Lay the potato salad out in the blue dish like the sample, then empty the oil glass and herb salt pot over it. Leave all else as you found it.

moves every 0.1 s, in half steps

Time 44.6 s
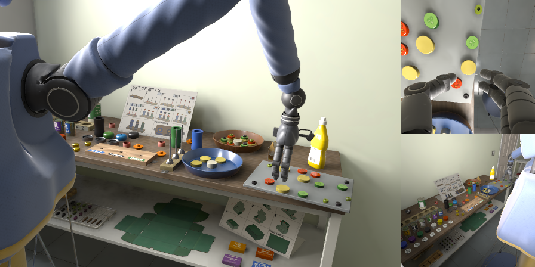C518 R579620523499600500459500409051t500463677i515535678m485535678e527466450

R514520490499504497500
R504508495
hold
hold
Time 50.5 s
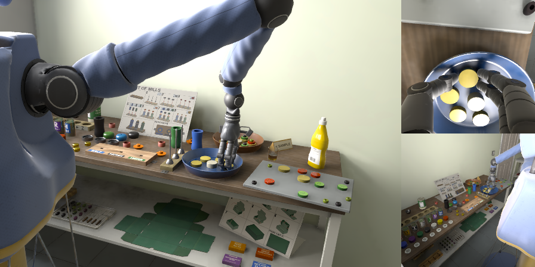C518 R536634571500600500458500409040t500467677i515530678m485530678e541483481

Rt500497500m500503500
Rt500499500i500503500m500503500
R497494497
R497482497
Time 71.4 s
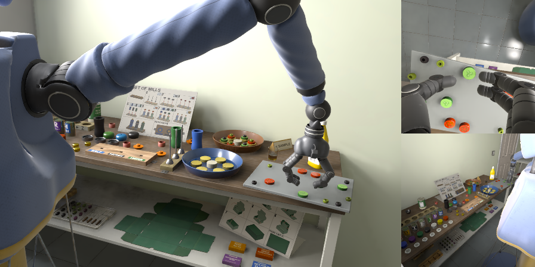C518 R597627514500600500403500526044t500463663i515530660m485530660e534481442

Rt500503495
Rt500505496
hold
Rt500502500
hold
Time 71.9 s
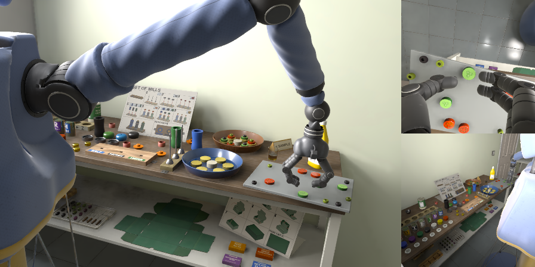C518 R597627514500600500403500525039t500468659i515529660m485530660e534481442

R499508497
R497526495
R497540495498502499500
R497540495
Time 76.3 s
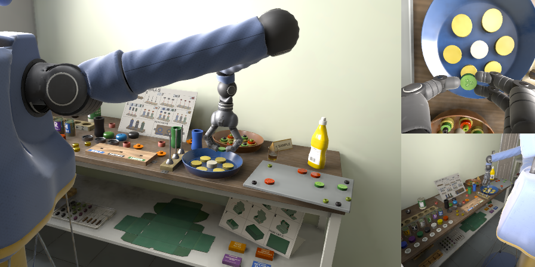C518 R529626585499600500405499532027t500473658i515522660m485523660e548501485

hold
R498500499
R496514499
R496528499501502498500
R496534499
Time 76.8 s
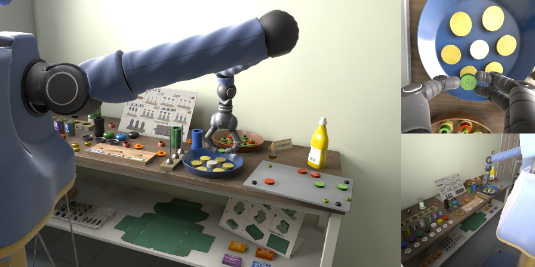C518 R529629585500600500405500532027t500473658i515522660m485523660e548502486

R497534497
R499524497
R499514497t500501500
R498504499i500499500m500499500
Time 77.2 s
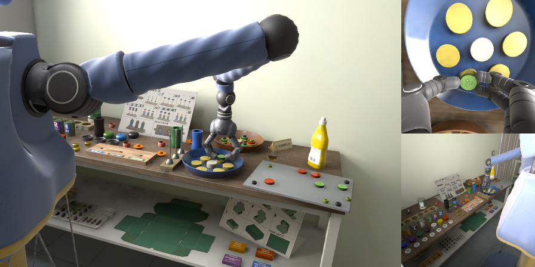C518 R529635585500600500406500533027t500473658i515522660m485523660e549505488

Rt500499500i500501500m500501500
R498498499t500498500i500503500m500502500
Rt500497500i500503500m500503500
hold
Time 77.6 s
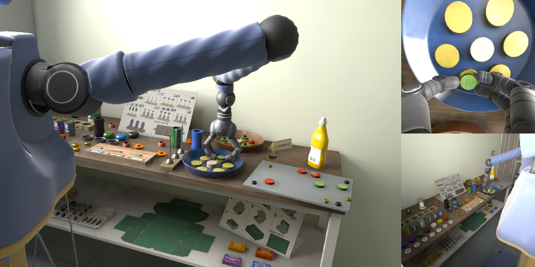C518 R529636585500600500406500533031t500471659i515524660m485525660e549505488

Rt500499500i500503500m500502500
R497494497t500501500
R497482497t500501500m500501500
R498466499
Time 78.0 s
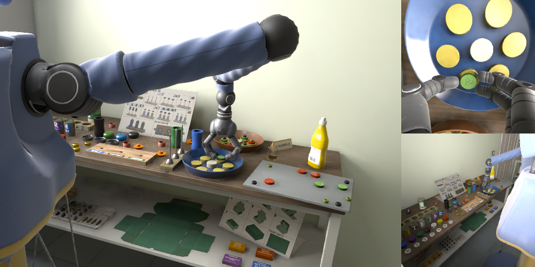C518 R529634585500600501406500533034t500471659i515527660m485527660e549505487

R500446500500496500500
R508434496498492499500t500497500i500503500m500504500
R538438487498486499500e494476473
R574454477500482500500e484456470
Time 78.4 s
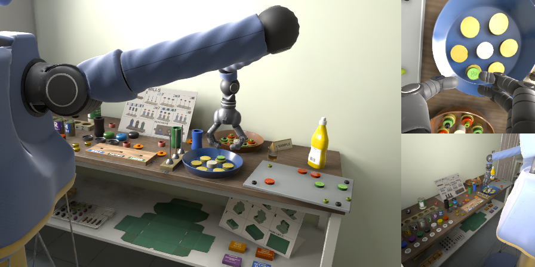C518 R534622584500600500403500526039t500469658i515530660m485530660e548500483

R600474471500482500500e484460470
R606486469501484498500e491478474
R606494469499486497500
R608496469499484497500
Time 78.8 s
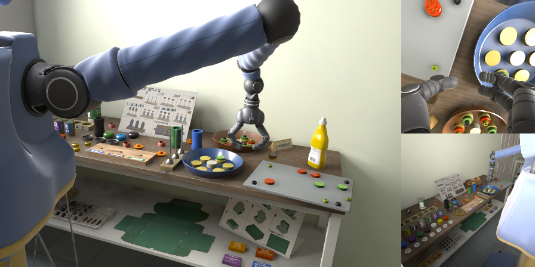C518 R557620577500600500401500514040t500468659i515530660m485531660e545493476

R606498469501484498500
R607498467501484498500
R607496467499486497500
R606496469499486497500
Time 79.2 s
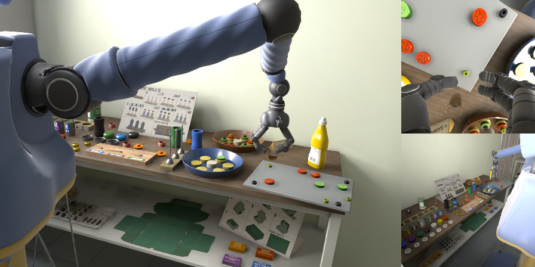C518 R580620571499600500400499503040t500468659i515530660m485531660e545492474

R606498469501484498500
R606500469501484496500
R600508471501484496500
R588518473499484497500
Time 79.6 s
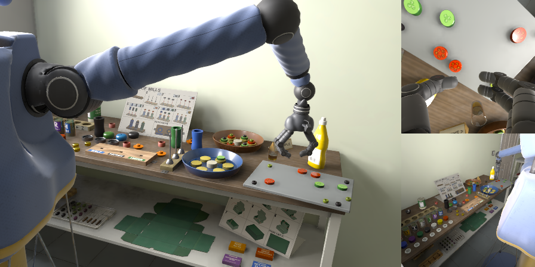C518 R603622565499600500400499490040t500468659i515530660m485531660e545493477

R561526480499486497500
R535530488501490498500
R514520494
R503508497
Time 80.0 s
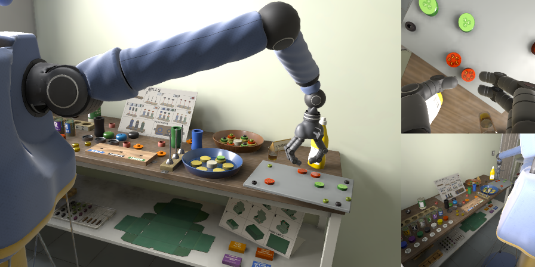C518 R610627562499600500401499484040t500468659i515530660m485531660e547497481

hold
hold
hold
hold
R499516497
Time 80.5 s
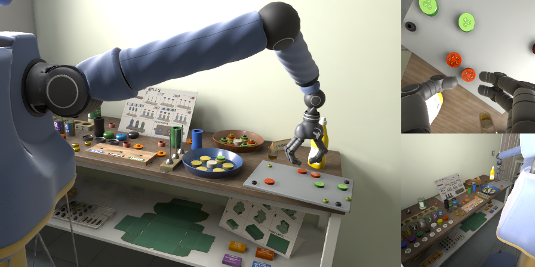C518 R610627562500600500401500485040t500468659i515530660m485531660e547497481

R499534497501498498500
R499542497
R498536499
R498522499
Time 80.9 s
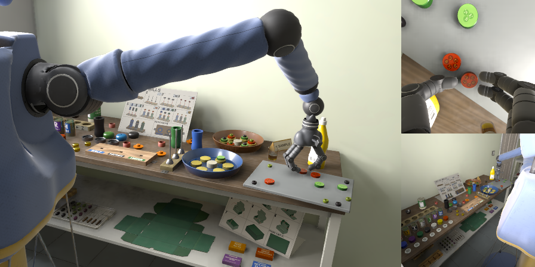C518 R610636563501600500401500484040t500468659i515530660m485531660e548502481

R496506499t500506500i500495500m500495500
R497498497t500507500
R497500497i500495500m500495500
Ri500495500m500495500
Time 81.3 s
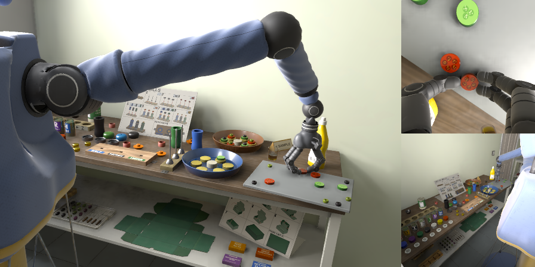C518 R610637563501600500401501484030t500474659i515526660m485527660e549503481

Rt500497500i500499500m500499500
Rt500499499i500499499m500499499
hold
Rt500502500i500499500m500498500
Rt500502500
R497496497
Ri500499500
